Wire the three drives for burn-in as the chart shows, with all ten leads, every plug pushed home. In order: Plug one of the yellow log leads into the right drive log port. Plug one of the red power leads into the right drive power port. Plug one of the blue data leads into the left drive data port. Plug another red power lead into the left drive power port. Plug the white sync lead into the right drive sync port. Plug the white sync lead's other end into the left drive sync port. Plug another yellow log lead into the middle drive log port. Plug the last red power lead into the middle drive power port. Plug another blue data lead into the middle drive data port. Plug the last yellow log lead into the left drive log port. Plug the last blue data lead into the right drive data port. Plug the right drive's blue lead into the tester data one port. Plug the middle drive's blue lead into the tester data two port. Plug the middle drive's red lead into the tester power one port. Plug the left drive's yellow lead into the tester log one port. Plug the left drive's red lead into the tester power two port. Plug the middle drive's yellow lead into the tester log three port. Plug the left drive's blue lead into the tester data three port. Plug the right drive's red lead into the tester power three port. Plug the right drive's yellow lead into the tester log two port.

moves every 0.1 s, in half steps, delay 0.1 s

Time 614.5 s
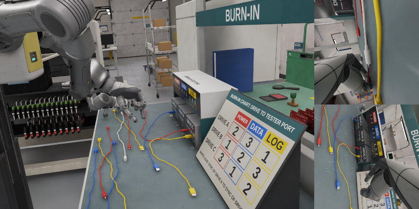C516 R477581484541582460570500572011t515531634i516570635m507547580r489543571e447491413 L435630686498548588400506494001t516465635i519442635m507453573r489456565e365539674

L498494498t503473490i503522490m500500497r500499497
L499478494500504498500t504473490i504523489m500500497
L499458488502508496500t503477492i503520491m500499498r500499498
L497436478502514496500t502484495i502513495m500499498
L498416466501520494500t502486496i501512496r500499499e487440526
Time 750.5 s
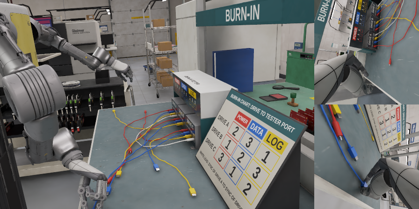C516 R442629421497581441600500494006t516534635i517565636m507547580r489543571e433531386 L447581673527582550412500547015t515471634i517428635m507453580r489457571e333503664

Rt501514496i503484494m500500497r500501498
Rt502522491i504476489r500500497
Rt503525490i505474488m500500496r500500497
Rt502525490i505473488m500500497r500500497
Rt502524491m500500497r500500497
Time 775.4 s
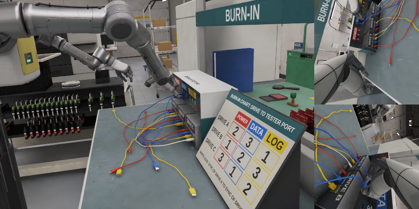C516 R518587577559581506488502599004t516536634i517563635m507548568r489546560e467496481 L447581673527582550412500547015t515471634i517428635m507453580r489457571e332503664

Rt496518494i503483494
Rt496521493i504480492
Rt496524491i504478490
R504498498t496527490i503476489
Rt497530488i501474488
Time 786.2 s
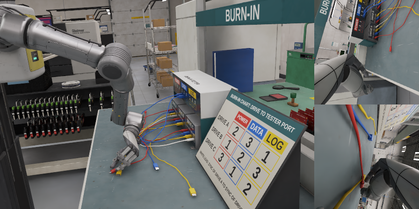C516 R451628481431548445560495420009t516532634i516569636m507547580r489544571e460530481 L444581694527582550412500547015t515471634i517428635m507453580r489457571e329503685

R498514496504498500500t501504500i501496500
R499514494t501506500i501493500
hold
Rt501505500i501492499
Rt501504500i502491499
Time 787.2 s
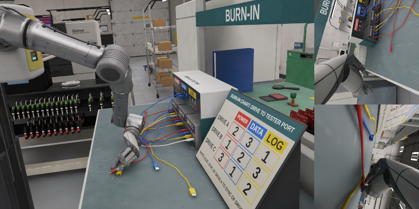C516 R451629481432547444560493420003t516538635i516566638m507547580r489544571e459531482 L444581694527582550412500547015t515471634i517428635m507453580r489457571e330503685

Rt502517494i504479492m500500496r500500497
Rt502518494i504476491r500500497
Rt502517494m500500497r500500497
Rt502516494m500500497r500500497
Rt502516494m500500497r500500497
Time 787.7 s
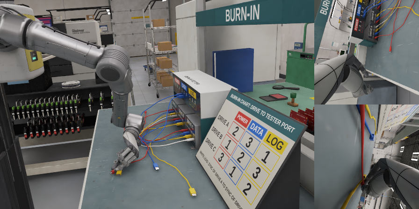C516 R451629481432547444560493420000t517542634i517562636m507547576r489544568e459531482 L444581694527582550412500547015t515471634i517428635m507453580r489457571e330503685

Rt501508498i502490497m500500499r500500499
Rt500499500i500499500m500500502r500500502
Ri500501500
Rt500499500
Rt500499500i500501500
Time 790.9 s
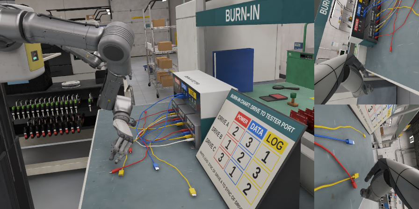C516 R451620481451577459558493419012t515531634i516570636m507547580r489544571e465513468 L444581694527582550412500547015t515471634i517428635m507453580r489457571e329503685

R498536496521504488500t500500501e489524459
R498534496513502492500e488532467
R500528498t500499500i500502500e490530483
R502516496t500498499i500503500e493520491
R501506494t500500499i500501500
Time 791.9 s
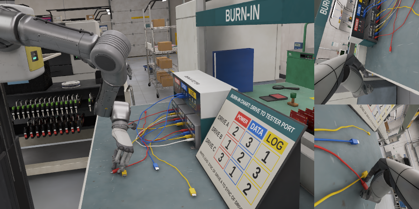C516 R452629480458587473555500416016t515527634i517570634m507548580r489544571e462519457 L444581694527582550412500547015t515471634i517428635m507453580r489457571e329503685

Rt499496500i500514501
Rt500501500i500511501
hold
Ri500505501
Ri501502501
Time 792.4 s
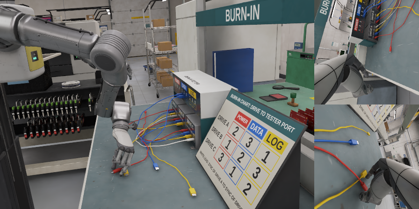C516 R453629479458587472555500416027t514522634i516584635m507548580r489544571e462518456 L444581694527582550412500547015t515471634i517428635m507453580r489457571e329503685

R498500496t500501500i501502500
R498486496500500502500i501496500
R498468496496500504500t500502500
R496460502487496510500t500507499i500490499m500499498r500500498
R495462509478492515500t501511498i501489498m500500496r500500497
R495470511478492515500t500501500i500498500m500500501r500500501
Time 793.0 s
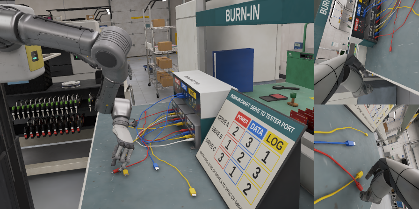C516 R453624478456584469556498417023t514525634i517580635m507547580r489544571e463515457 L444581694527582551412500547015t515471634i517428635m507453580r489457571e329503685

R497478508481494512500t500500501i500499501r500500502
R496488502489498507500t500499501i499499501
hold
Rt501504500i500495500
Rt500501500i500499500
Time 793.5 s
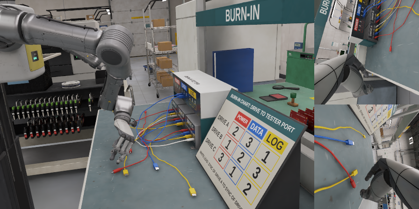C516 R452619480450575456559492420015t515529634i516574635m507547580r489544571e465515465 L444581694527582550412500547015t515471634i517428635m507453580r489457571e329503685

Rt501507499i501493499m500500498r500500499
R500502500498500502500t500499500i500499500m499500500r500499500
R504512500493498511500t500502499i500496499m500500499r500500499
R508522499486498522500t499497501i499502501m500500501r500500501
R508528499481500526500i499501500
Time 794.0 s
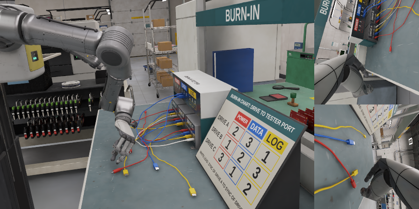C516 R452620480448572454560492420010t516532634i517569635m507547580r489543571e464517467 L444581694527582550412500547015t515471634i517428635m507453580r489457571e329503685

R508528501481500528500
R506532501483500526500
R504534500486500522500
R500530498e484538534
R500524498498498502500
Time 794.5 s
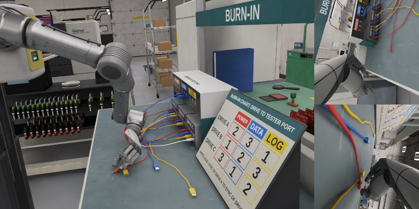C516 R454627480433550445561495421012t515531634i516570635m507547580r489543572e460530478 L444581694527582550412500547015t515471634i517428635m507453580r489457571e329503685

R498514498
R498506498
Rt501505500i501497500
Rt501506500i501495500
Rt501506500
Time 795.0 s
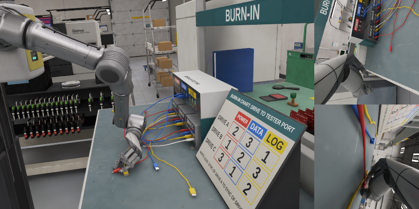C516 R454630480433548443562494422012t515531635i516571635m507547580r489543572e459533481 L444581694527582550412500547015t515471634i517428635m507453580r489457571e329503685

Rt501505500i501495500
Rt501505500i501494500
Rt501505500i501493500
Rt501505500i501492499
Rt501505500i502490499
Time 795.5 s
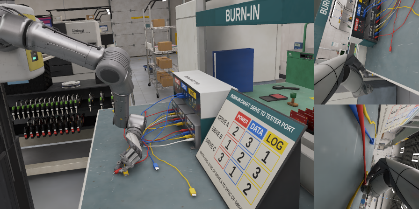C516 R454630480433548443562493422002t517540635i516569637m507547580r489543572e459532481 L444581694527582550412500547015t515471634i517428635m507453580r489457571e329503685

Rt501505500i502489499
Rt500503499i501491498r500500499
Rt501509496i503484495m500500498r500500497
Rt501515494i504478492m500500496
Rt501516493i504477491r500500497
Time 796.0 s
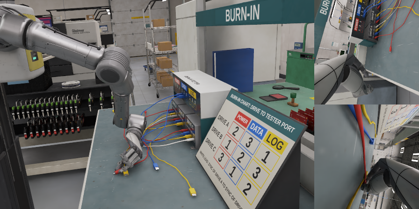C516 R454630480433548443562493422000t517543635i516568637m507547580r489544571e459532481 L444581694527582550412500547015t515471634i517428635m507453580r489457571e329503685

Rt501516494i504477492m500500497r500500497
Rt501516494m500500497r500500497
Rt501516494m500500497r500500497
Rt501516494m500500497r500500497
Rt501508497i502488497m500500499r500500499
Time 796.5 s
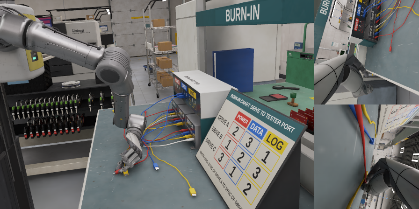C516 R454630480433548443562493422000t517544634i516567637m507548574r489544566e459532481 L444581694527582550412500547015t515471634i517428635m507453580r489457571e329503685

Rt500499500i500499500m500500502r500500502
Ri500501500
Rt500499500
Rt500499500
Rt500499500i500500499
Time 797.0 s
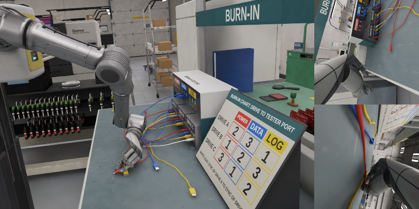C516 R454630480433548443562493422000t517543634i516570637m507548576r489544567e459532481 L444581694527582550412500547015t515471634i517428635m507453580r489457571e329503685

Rt499495500i500503499
Rt498490500i500505499m500500502r500500502
Rt498490500i500505499r500500503
Rm500499503r500500503
Rm499500502r500500502
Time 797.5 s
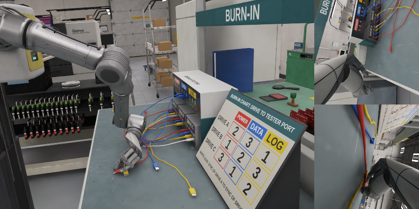C516 R454630480433548443562494422009t516534634i516572635m507548577r489544569e459533481 L444581694527582550412500547015t515471634i517428635m507453580r489457571e329503685

Rr500500502
R502496496504500500500t500499500m500500501r500500501
R502480496505500495500
R500468496509500489500
R496464496514500480500i500499500
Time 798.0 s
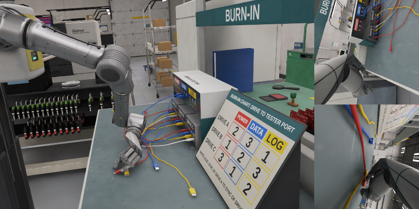C516 R454628480434550444562494422014t515531634i516574635m507547580r489544571e460530479 L444581694527582550412500547015t515471634i517428635m507453580r489457571e329503685

R493466495517500476500i500497500
R493468495519502474500i500496500
R496470496517502476500
R498474496514500480500
R498482496509500487500
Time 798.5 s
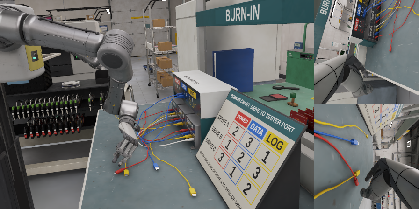C516 R454621480447570453560493421013t515531634i516572635m507547580r489544571e464517469 L444581694527582550412500547015t515471634i517428635m507453580r489457571e329503685

hold
hold
hold
R500512496513500492500t500501500i500498500
R503524492524500485500t500504499i500496499
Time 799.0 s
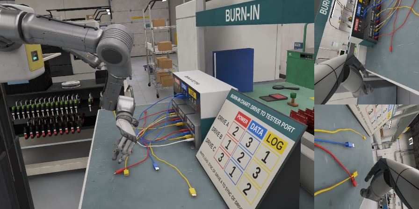C516 R454619480451575456560492420012t515531634i516571635m507547580r489544571e465514466 L444581694527582550412500547015t515471634i517428635m507453580r489457571e329503685

R503532490526502485500t500501500i500500501
R501536492521502488500t500501500i500499500e492512469
R499536494513500492500t500507498i501493498m500500499r500500498e495516489
R500530496t500497501i500502500m500500501r500500501
R502516496t499496501r500500501
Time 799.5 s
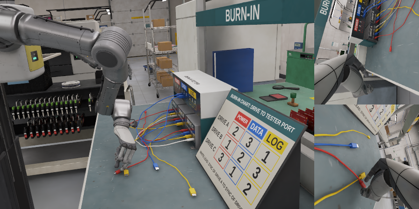C516 R455628479459586470559500419008t516534634i517568635m507547580r489544571e463516458 L444581694527582551412500547015t515471634i517428635m507453580r489457571e329503685

R501506494i499507501r500500501e492516487
R503504490t498491500i499510501
R505504487t499495500i499507501
R504504485t499492500i500509501
R505502487t499492500i500514501
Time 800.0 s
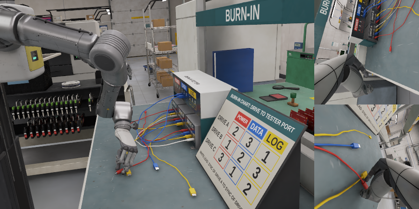C516 R456629478459587471559500419015t515527634i516570634m507547581r489544571e462518456 L444581694527582550412500547015t515471634i517428635m507453580r489457571e329503685

Rt499495500i500516501
Rt500498500i500515501
Rt500501500
hold
Ri501504501
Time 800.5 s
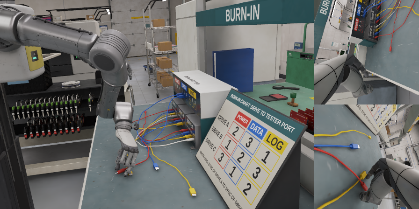C516 R457629477460587471559500419027t514522634i516584635m507547581r489544571e462518455 L444581694527582550412500547015t515471634i517428635m507453580r489457571e329503685

Ri501503501
Ri501502501
R497500494t500501500i501501500
R498486496500500502500i501495500
R498468498496498502500t500503499i501495499m500500499
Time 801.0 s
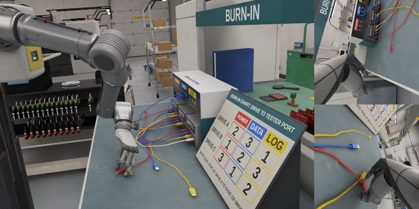C516 R457629477460587470559500419027t514523634i516584636m507547581r489544571e462518455 L444581694527582550412500547015t515471634i517428635m507453580r489457571e329503685

R496460502487496508500t501508498i501489498m500500497r500500498
R495462507477494513500t501511498i501489498m500500496r500500497
R495470509476494515500t500499501i499499501m499500501r500500501
R497478508479494512500t500499501i499500501r500500502
R496488502489496507500t500499502i499499501
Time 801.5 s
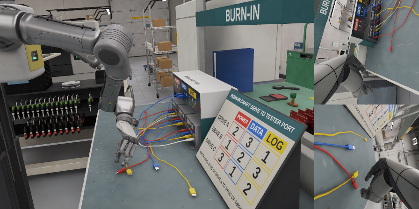C516 R456620478454577457563494422015t515529633i517574635m507547579r489543570e464515461 L444581694527582550412500547015t515471634i517428635m507453580r489457571e329503685

R498496498i499495500m500500501
Rt501504500i500495500
Rt500504499
R500500498498500502500t500501500i500499500
R502510500491500511500t500499500
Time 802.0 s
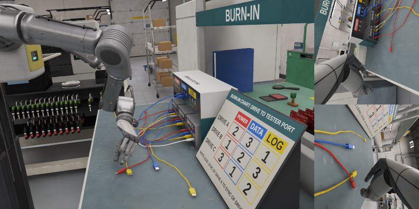C516 R456619478453575453564493423010t516532634i517570635m507547580r489544572e464515464 L444581694527582551412500547015t515471634i517428635m507453580r489457571e329503685

R504522502484500520500
R504528502481500526500
R504530502479500527500
R504532502481500524500
R502534500486500520500
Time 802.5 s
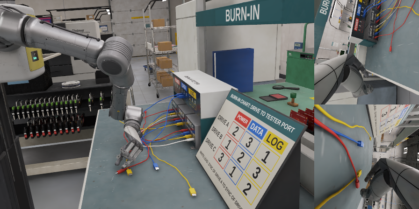C516 R457625478439556444565494424012t515531634i516570636m507547580r489544572e463524473 L444581694527582550412500547015t515471634i517428635m507453580r489457571e329503685

R500530498491500511500e484538534
R498524498
R498514498
hold
Rt500501500i500497500
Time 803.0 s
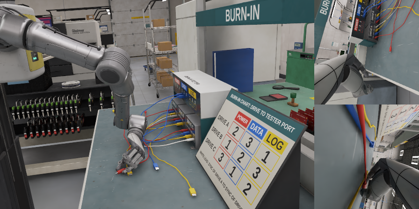C516 R457630478435548441565494424012t515531634i516571636m507547580r489544572e459533480 L444581694527582550412500547015t515471634i517428635m507453580r489457571e329503685

Rt501504500i501494500
hold
Rt501504500i501492499
Rt500503500i501491499
Rt500503500
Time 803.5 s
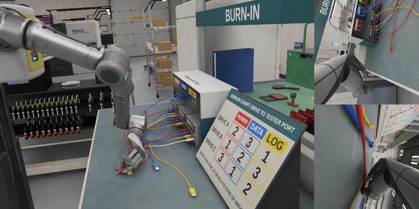C516 R457630478436548440565493424007t516535634i516569636m507547580r489544572e459533480 L444581694527582550412500547015t515471634i517428635m507453580r489457571e329503685

Rt500503500i501491499
Rt501503500i502490499
Rt501503501i502489499
Rt501503500i502488498
Rt501504500i502487498
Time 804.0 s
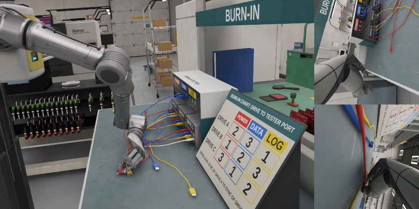C516 R457630478436548440565493424002t517539635i516568638m507547580r489544572e459533480 L444581694527582550412500547015t515471634i517428635m507453580r489457571e329503685

Rt500502500i501490498
Rt501508498i503485496m500500499r500500499
Rt502514495i504479493m500500496r500500497
Rt502520492i504478491
Rt503521492i504479492m500500496r500500497
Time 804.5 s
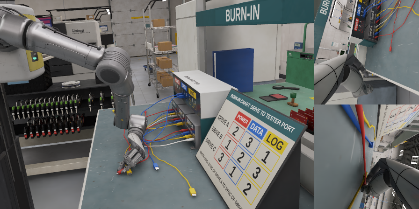C516 R457630478436548440565493424000t516538635i517562637m507547578r489544570e459532480 L444581694527582550412500547015t515471634i517428635m507453580r489457571e329503685

R496506500502500502500t502519493m500500497r500500497
Rt502518494m500500497r500500497
Rt502518494m500500497r500500497
Rt502517494m500500497r500501497
Rt502518494m500500497r500501497
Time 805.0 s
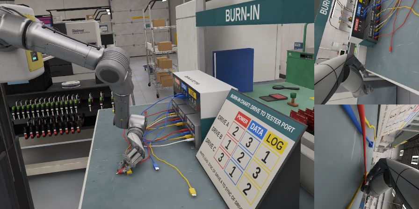C516 R457630479436548440565493424000t517540634i518563637m507547573r489544565e459532480 L444581694527582550412500547015t515471634i517428635m507453580r489457571e329503685

hold
Rt503518494m500500497r500501497
Rt503522491i503476490m500501497
R498500496t504525490i504473488r500501498
R500492498502498502500t504525490i504472488r500501499
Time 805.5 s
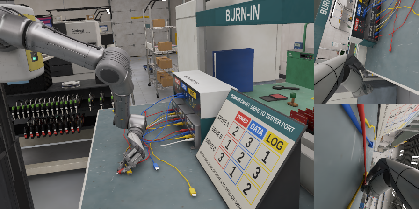C516 R457630479436548440565493424000t517540634i518563637m507548569r489545561e459532480 L444581694527582550412500547015t515471634i517428635m507453580r489457571e329503685

R504474502502492504500t504525490m500501499
R509452509500484504500t503521492i504475490
R514430516500474504500t503514495i503482494
R517418524501468506500i501484494e524420529
R520420532501464508500t503516495i499481493e520412552
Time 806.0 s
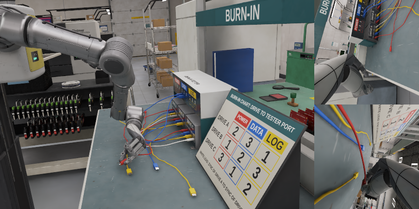C516 R460618481444547432576496435000t517540634i520563637m507549567r489546560e462524480 L444581694527582550412500547015t515471634i517428635m507453580r489457571e329503685

R521430542499462506500t504518493i503478492e511426557
R517446556501462506500t504516494i503481493
R512460567502462504500t503512496i501485495
R511472575504462504500t503512496
R509478579504462504500t504514496i503484495
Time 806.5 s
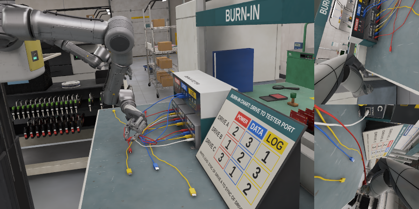C516 R466603495468546417593501465000t517540634i517563637m507549567r489546560e465507492 L444581694527582550412500547015t515471634i517428635m507453580r489457571e329503685

R508482584504462504500t504514496
R510482583504460502500t504516494i503481493e485484560
R510482581506460501500t504518494i502478492e485478558
R508482582506462503500t505520492i503475490e488490538
R508482582506462503500t505523491i504474489e489494529
